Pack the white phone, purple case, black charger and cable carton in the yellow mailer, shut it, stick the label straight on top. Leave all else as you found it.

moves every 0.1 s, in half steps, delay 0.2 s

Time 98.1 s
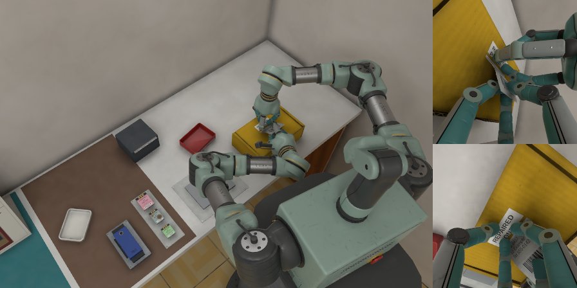C556 R539774459500600501563501423019t500483646i515509646m485509646e609707449 L549771447490542590465414537000t500512645i505499646m494499646e485740388

hold
Lt500504500
Rm499500501 Lt500504500
Rt500498501i502499501 Lt500504500
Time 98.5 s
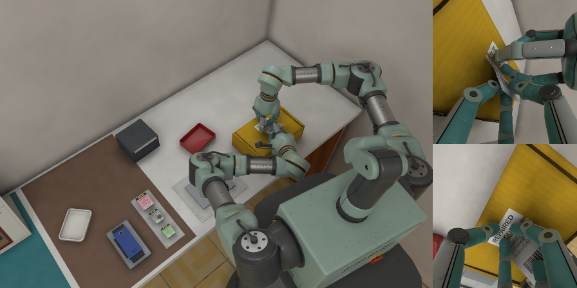C556 R539774459500600501564501423019t500483646i515509646m485509646e609707449 L549770447490542590465414537002t500515645i505500646m494499646e485740388

Lt500504500
Lt500505501
Lt500506501
Lt500506501
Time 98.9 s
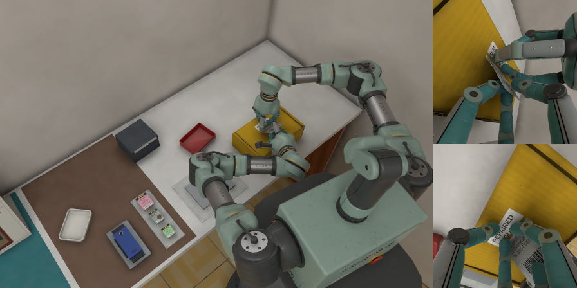C556 R540774459500600501564501423019t500483646i515509646m485509646e609707449 L549770447490542590465414537005t500520645i505500646m494500646e485740388

Ri503499501 Lt500506501
Lt500506501
Rt500497501i503498501 Lt500506501
Lt500506500
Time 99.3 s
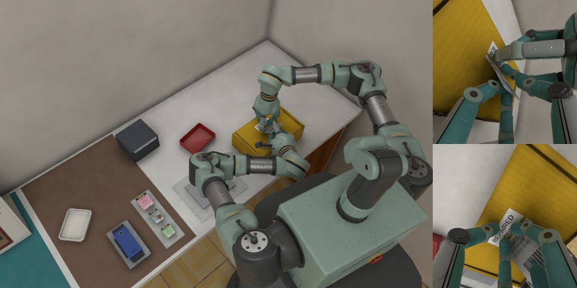C556 R540774459500600501564501423019t500483646i515509646m485509646e609707449 L549770447490542590465414537010t500528646i505500646m494500646e485740388

Rt500497502m499500501 Lt500506500
L500498496t500491500i506493500m494493500
Ri503499501 L505494491t500497500i522484501m479485501
Rm499500501 L511490482t500506500i524484501m473482501
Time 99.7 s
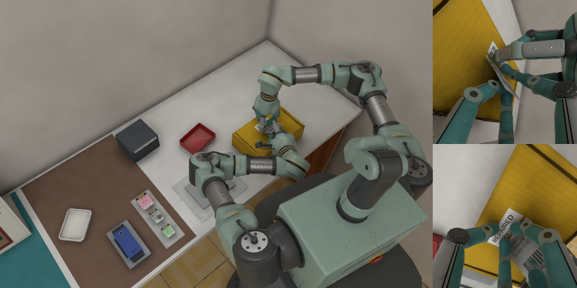C556 R540774459500600501564501423019t500483646i515508646m485509646e609707449 L549770447490542590465414537015t500535647i505500646m494500646e485740388

Ri502500501 L523482468i528484501
Ri502501501 L529476454i523488500
Rt500496502 L525474434i516492498m496497499
L507474418e511556471
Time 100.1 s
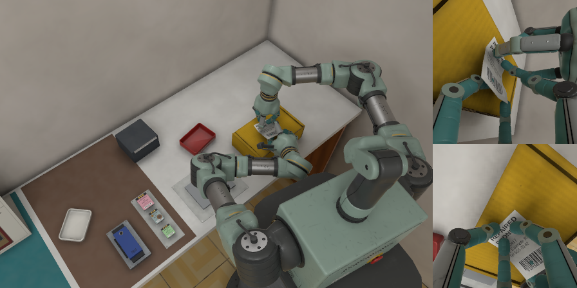C556 R539774459500600501564501423019t500483647i516508647m485508647e609707449 L551769444490542590465414537058t500538647i532482647m469482647e488744387

Rt500495501 L469474408i502498498
R501506497t500494502 L434472409i496501500
R499496498t500494502 L412470413i494503501
R502482495i501502501 L411472420i493504501
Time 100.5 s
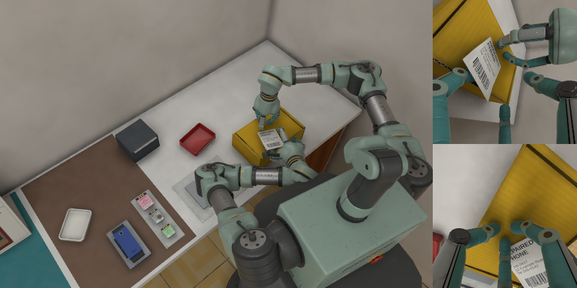C556 R540774459500600501564501423019t500483646i516508647m485508647e609707449 L551765430491542590465414537068t500539647i542476645m467481646e487754380

R518476476t500494502i500502500 L437478443i494503501
R535476456t500499500i499501499 L466488469i496502501
R536492457t500503499i499500499m500500499 Li497502501
R523510474
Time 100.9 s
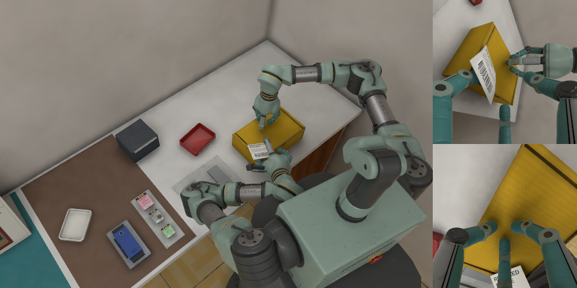C556 R541772457500600500564500423024t500478648i517509647m484509647e612705449 L537761418491542590465414537063t500539647i535480646m467481646e478761370

R508522490t500503499 Li498501500
R500524496
R497516497
R498506496
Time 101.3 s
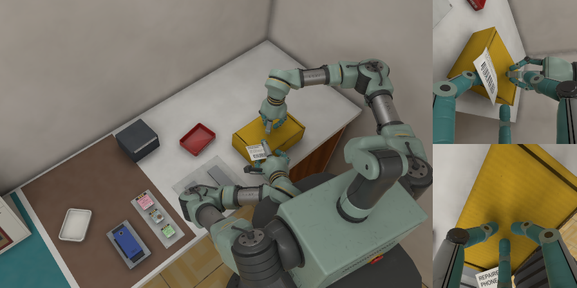C556 R545774453500600500564500423021t500481647i516509647m484509646e614707449 L537761417490542590465414537061t500539647i533481647m467481646e478761370

R502494495 Li500500499
R505482491i499500500
R517476475t500499501 Li501499500
R530478460 Li501499500
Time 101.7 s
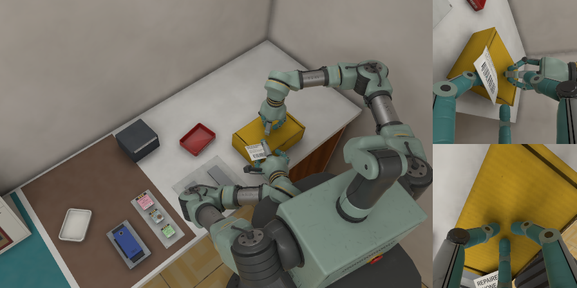C556 R545774453500600500564500423020t500482646i516509646m484509646e614707449 L537761418490542590465414537060t500539647i532481646m467481646e478761370

R529494463e528510498 Li501499500
R520510476 Le495488509
R507520490 Li501500500
R500522496
